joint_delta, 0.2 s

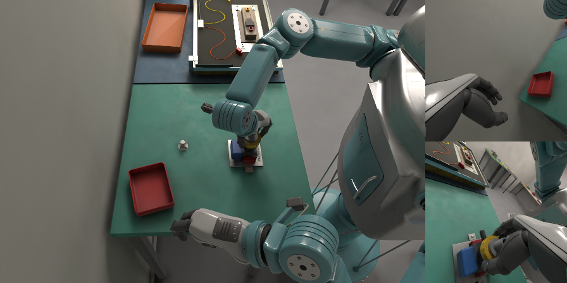R joints 118 -2 -105 68 125 -115 -153, 464 -43 83, 0 0 -100, -75 -67 0, 49, tips 15 13 124, 24 76 125, 6 77 126. L joints 78 54 -31 114 58 -83 26, 593 276 218, 34 -4 -94, -91 26 -34, 26, tips 15 -26 124, 24 -67 125, 7 -67 125. Torso joints 196. Base. Camera 572 425 767, 0 -55 -84, -100 -4 3

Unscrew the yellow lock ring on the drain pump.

R500499499499499500501504t500498500i500503500m500503500 L500500500500500500500501t500500500i500500500m500500500
